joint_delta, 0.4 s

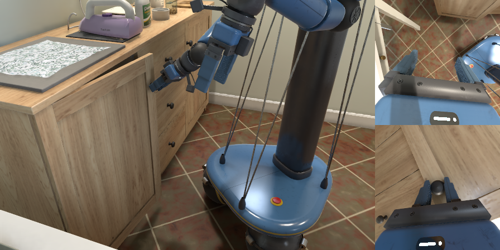R joints -21 -11 73 -60 -50 118, 426 -241 231, 60 -48 -64, 77 57 29, 34. L joints 9 -5 120 9 -98 119, 458 241 445, 31 -11 -94, -78 -59 -19, 94. Torso joints 700. Camera 764 771 702, -36 -78 -52, -91 42 0

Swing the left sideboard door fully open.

R299537466560287654466 L501498501501501498500
